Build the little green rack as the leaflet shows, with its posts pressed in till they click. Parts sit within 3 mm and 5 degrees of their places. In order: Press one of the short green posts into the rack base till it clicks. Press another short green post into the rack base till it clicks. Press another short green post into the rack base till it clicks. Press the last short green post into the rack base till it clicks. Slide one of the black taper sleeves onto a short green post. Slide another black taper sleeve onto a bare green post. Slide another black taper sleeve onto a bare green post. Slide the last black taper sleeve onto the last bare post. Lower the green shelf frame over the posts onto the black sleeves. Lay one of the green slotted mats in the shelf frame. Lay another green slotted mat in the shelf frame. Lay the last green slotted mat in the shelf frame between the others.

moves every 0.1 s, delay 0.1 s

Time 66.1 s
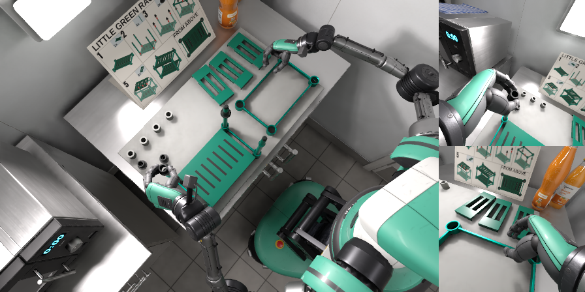C576 R546752390472590467424500565028t515526624i524568625m506568625r490541566l479539559e657720357 L460704282492568573600501510019t515470624i523437625m507436625r490457556l478458551e508734194

L501509499502500502500
L500513500
L500518500e507507490
L500522500e508508488
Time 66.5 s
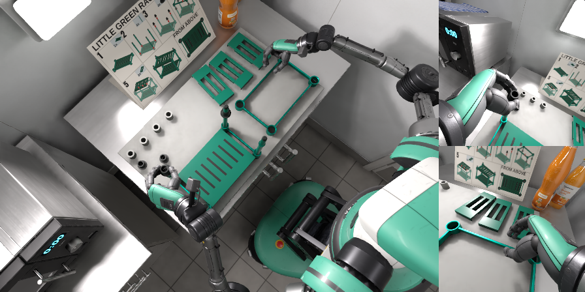C576 R546752390472590467424500565028t515526624i524568625m506568625r490541566l479539559e657720357 L461708282491566574599503510019t515470624i523437625m507436625r490457556l478458551e510738192

L500524499e509510489
L500522500e508510491
L500517500t500494499i500502499m500503499r500500501
L501510500t500498500i500501500m500501500r500500501
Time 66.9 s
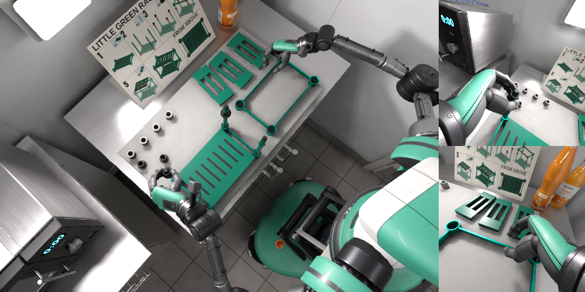C576 R546752390472590467424500565028t515526624i524568625m506568625r490541566l479539559e657720357 L460717282491566574599503510019t515470624i523437625m507436625r490457556l478458551e514741187

L501505500500499500500t500501500i500499500m500499500r500500499
L500502500t500501500i500499500m500499500r500500499
Lt500502500i500498500m500498500
Lt500502500i500497500m500497500
